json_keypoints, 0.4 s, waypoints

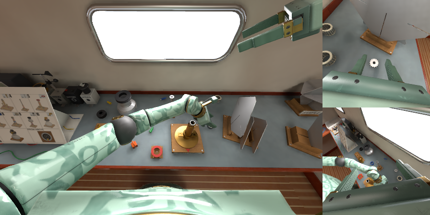R 465 -230 457, 38 68 -62, 86 -51 -4, 110. L 440 -276 69, -1 -74 -67, -100 2 -1, 53. Base. Head 0 52. Camera 140 0 571, 62 0 -79, 0 -100 0
{"right": {"points": [418.6, -312.0, 531.2, 409.0, -196.4, 459.3, 520.4, -263.3, 454.4]}, "left": {"points": [441.2, -186.7, 149.4, 403.5, -275.0, 68.6, 476.9, -276.7, 69.6]}, "base": [0.0, 0.0, 0.000], "head": [-0.002, 0.907]}

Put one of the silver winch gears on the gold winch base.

{"left": {"points": [444.3, -190.7, 101.0, 406.0, -279.3, 20.8, 479.4, -281.2, 21.4]}, "base": [-0.1, 0.0, 0.000], "head": [0.001, 0.907]}
